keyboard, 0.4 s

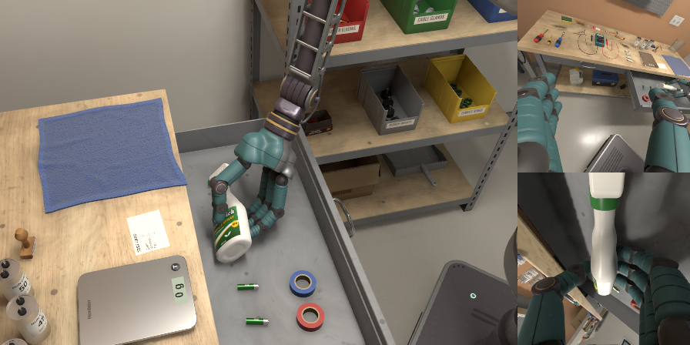R -40 1074 804, -44 71 -55, 80 59 13, 50, tips 0 -39 232, 37 37 235, 0 39 235, -37 37 235. L 497 708 120, -87 49 -4, -19 -26 95, 202, tips 0 120 232, 37 -117 234, 0 -117 234, -37 -117 234. Camera 1142, 1 75 66, 100 -2 0

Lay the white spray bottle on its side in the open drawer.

R> d13 r3 w1 z2 thumb 0 -23 7 index 0 13 3 middle 0 14 3 ring 0 15 4
